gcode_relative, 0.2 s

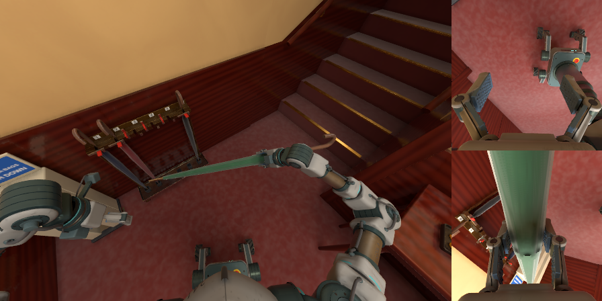R 553 -204 845, 47 32 -82, -85 -10 -52, 42. L 319 321 958, 0 0 -100, 0 -100 0, 96. Base. Head -6 56. Camera 218 -9 1446, 55 -5 -83, -10 -100 0

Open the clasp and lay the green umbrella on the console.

T1 G91 G1 X0.0 Y0.4 Z0.1 A0.0 B0.0 C0.0 S32.4
T2 G91 G1 X0.0 Y0.5 Z-0.2
M100 (base) -49.9 -35.9 -3.6
